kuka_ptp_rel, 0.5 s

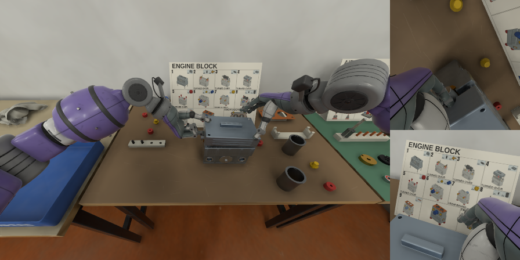R joints 125 73 -93 125 74 -50 69, 496 -171 989, -2 46 -89, 100 -1 -2, 96, tips 15 -21 118, 21 112 122, 4 116 120, -12 116 116. L joints 93 39 -63 104 98 -65 145, 497 -35 969, -1 -99 -12, 2 -12 99, 23, tips 14 -23 124, 14 -77 126, 6 -45 62, -10 -43 55. Torso joints 382. Base. Head 0 45. Camera 183 -1 1264, 71 0 -71, 0 -100 0

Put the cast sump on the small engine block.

R: PTP_REL {A1 1.83, A2 1.05, A3 2.04, A4 -1.06, A5 4.72, A6 -2.31, A7 -3.51}
L: PTP_REL {A1 -0.75, A2 0.91, A3 0.21, A4 0.04, A5 0.36, A6 0.11, A7 -1.17}
L: GRIP(17.6)
L: SET_index({index_x 0.3, index_y 2.3, index_z 0.0})
